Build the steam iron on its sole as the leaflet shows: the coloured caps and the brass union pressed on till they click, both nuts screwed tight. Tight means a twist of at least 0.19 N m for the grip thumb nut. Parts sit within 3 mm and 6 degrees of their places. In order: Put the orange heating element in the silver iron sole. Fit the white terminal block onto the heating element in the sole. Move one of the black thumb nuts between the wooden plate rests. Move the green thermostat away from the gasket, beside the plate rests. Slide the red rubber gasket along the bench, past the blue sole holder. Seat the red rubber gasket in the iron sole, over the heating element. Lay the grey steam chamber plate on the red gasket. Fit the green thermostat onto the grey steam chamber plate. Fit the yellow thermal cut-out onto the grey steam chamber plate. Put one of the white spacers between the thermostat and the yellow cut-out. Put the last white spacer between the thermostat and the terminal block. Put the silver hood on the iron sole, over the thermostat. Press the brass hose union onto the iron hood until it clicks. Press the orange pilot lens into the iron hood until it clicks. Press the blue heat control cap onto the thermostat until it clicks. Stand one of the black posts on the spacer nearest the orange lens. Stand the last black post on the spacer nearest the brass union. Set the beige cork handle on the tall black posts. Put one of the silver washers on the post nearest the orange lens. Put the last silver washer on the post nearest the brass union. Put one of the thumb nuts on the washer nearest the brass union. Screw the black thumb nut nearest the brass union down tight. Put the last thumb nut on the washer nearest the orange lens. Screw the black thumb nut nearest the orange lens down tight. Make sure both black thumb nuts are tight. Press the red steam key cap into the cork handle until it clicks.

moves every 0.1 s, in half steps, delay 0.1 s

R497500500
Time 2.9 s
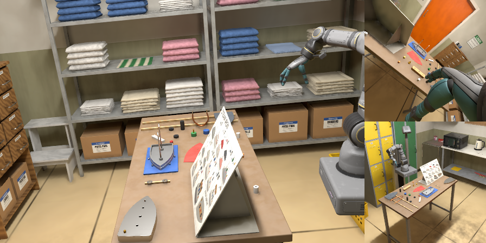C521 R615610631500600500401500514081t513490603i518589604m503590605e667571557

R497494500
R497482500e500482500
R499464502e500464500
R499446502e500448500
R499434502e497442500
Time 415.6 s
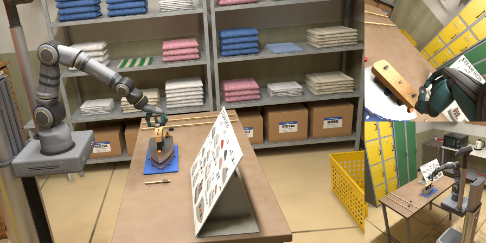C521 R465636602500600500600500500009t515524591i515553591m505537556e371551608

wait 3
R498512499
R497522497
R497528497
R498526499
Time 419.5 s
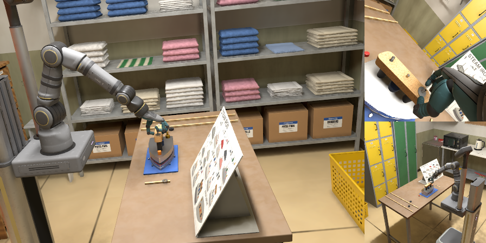C521 R465644602500600500600500500017t514518591i514560592m505537562e375552606

R503458481
R506478450
R509520418i500501500
R514558394
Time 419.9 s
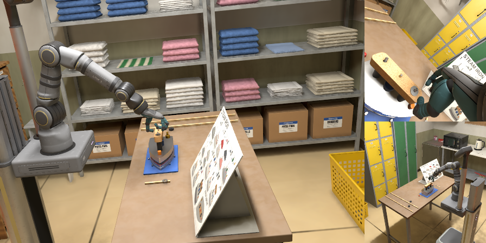C521 R465640598500600500600500500019t514517591i514561592m505537562e373551606

R515576384
R515580381
R513582383
R514580385
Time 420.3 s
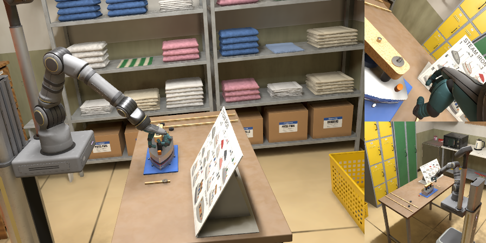C521 R468652580500600500600500500019t514517591i514561592m505537562e380556595

R513576393500500500500
R509568418
R506556447
R504538474
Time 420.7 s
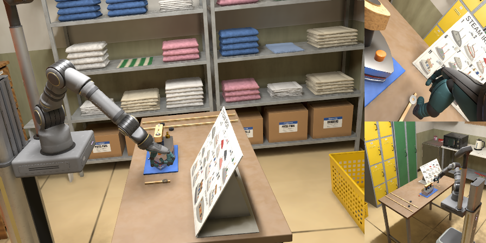C521 R469664564499600500600501500019t514517591i514561592m505537562e386566581

hold
hold
hold
hold
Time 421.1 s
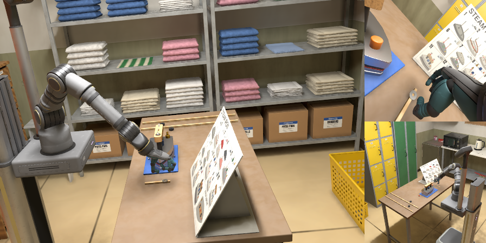C521 R470667562500600500600500500019t514517591i514561592m505537562e387569577

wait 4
R500516500
R499532502
R500540503
R502540501
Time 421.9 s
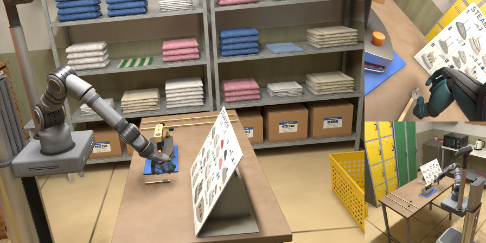C521 R470669562500600500600500500019t514517591i514561592m505537562e387571576

R500532500
R500528500
R500522500
R500520500
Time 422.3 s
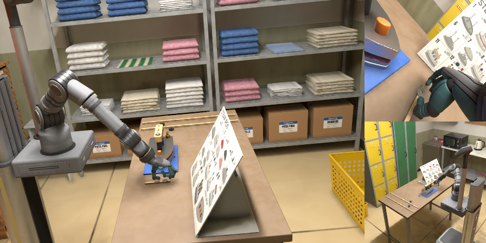C521 R470676562500600500600500500019t514517591i514561592m505537562e389574573

hold
R500506500500498500500
hold
hold
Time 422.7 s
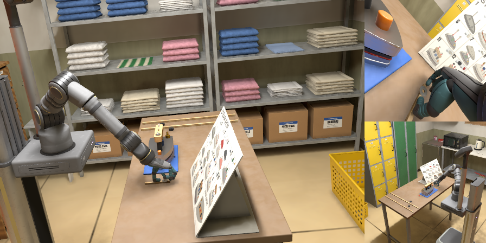C521 R470677562500600500600500500019t514517591i514561591m505537562e389576572

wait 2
Rt500503500i500498501
Rt501505500i501495501
hold
Ri500495500
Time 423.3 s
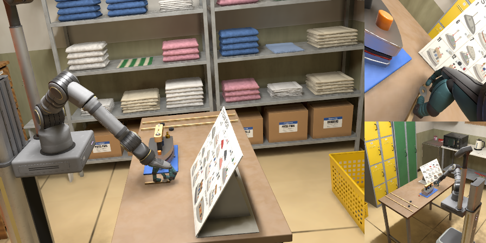C521 R470677562500600500600500501016t514519591i514560591m505537562e389576572

Rt500502500i500496500
hold
Rt500502500
Rt500499500
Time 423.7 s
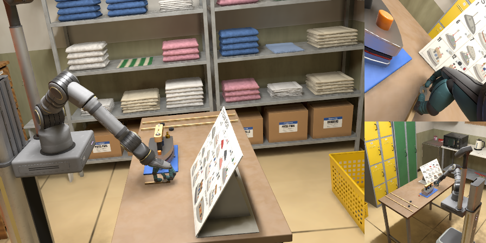C521 R470677562500600500600500501010t515523591i515555591m505537562e389576572

Rt500502499i501497499m500500498
Ri501496499m500500497
Rt500503499
Ri500496499m500500497
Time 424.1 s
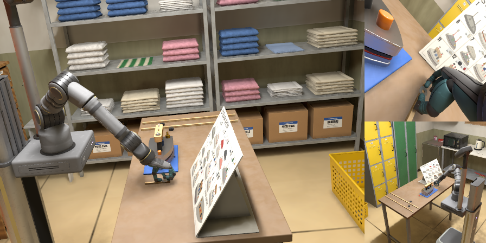C521 R470677562500600500600500501009t514523590i515553591m505537560e389576572

hold
Rm500500497
R500502500
hold
Rm500500498
R500496500
R500486500
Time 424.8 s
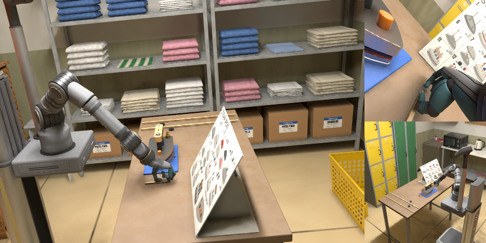C521 R470677562500600500600500501009t514524591i515553591m506537556e389576572

R499474502
R500462503
R501448517
R505434541
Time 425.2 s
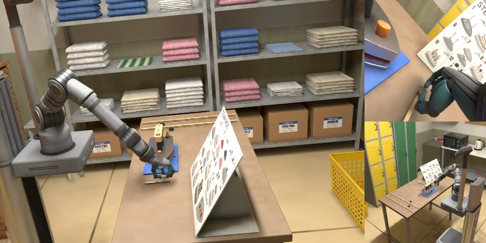C521 R470673562500600500600500501009t514523591i515553591m506537555e388574573

R507420566m500501500
R508412586
R508408599
R508406604i500497499m500500501
